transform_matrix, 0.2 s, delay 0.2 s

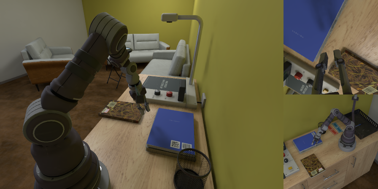R 282 137 900, 32 2 -95, -95 6 -32, 14. Camera 45 -261 1215, 43 77 -47, 87 -49 0
matrix: -0.048 -0.946 0.320 0.282 -0.998 0.056 0.015 0.137 -0.032 -0.319 -0.947 0.900; gripper: 0.014

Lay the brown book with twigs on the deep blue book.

matrix: -0.348 -0.912 0.219 0.270 -0.926 0.371 0.074 0.208 -0.149 -0.178 -0.973 0.882; gripper: 0.000
